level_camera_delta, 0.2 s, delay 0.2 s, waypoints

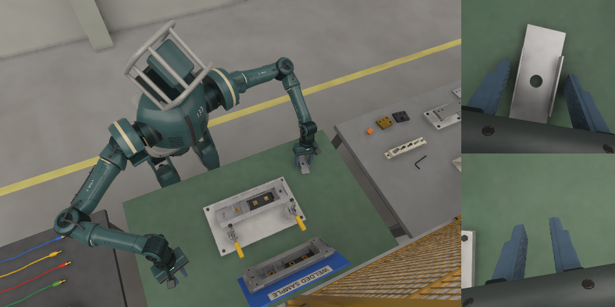R -144 1051 48, 26 91 -34, -79 -1 -62, 25. L 408 1229 582, 8 91 -41, -98 1 -17, 58. Base. Camera 2067, 3 89 46, 100 -3 0

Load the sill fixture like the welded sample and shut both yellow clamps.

R500500500500499500500 L500499500500499500462 B499500500
